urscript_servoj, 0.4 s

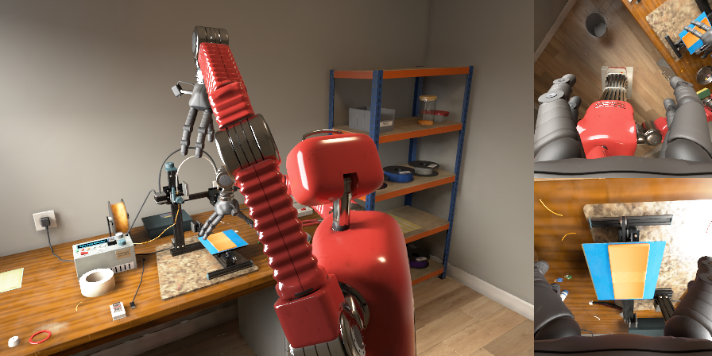R joints 87 69 -70 90 83 -99 -25, 532 -491 155, 5 -5 -100, 71 70 0, 126, tips 19 -101 128, 18 101 130, -18 101 130, -18 -101 130. L joints 161 -12 -110 38 -31 116 -36, 399 -78 603, 13 0 -99, 0 -100 0, 126, tips 18 74 147, 18 -74 147, -18 -74 147, -18 74 147. Torso joints 343. Camera -3 752 794, 27 -92 -30, -96 -28 -3
servoj([1.5237, 1.1959, -1.2292, 1.5622, 1.4425, -1.7256, -0.4386]) # right
rq_move(0) # right
set_thumb([0.019, -0.101, 0.128]) # right
set_index([0.018, 0.101, 0.130]) # right
set_middle([-0.018, 0.101, 0.130]) # right
set_ring([-0.018, -0.101, 0.130]) # right
servoj([2.8076, -0.2079, -1.9121, 0.6550, -0.5403, 2.0183, -0.6342]) # left
rq_move(0) # left
set_thumb([0.018, 0.074, 0.147]) # left
set_index([0.018, -0.074, 0.147]) # left
set_middle([-0.018, -0.074, 0.147]) # left
set_ring([-0.018, 0.074, 0.147]) # left
set_torso([0.343])

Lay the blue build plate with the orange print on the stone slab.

servoj([1.5134, 1.1850, -1.2334, 1.5283, 1.4324, -1.7088, -0.4616]) # right
set_thumb([0.019, -0.100, 0.127]) # right
set_index([0.018, 0.102, 0.129]) # right
set_middle([-0.018, 0.102, 0.129]) # right
set_ring([-0.018, -0.102, 0.129]) # right
servoj([2.8072, -0.2085, -1.9122, 0.6540, -0.5405, 2.0186, -0.6345]) # left
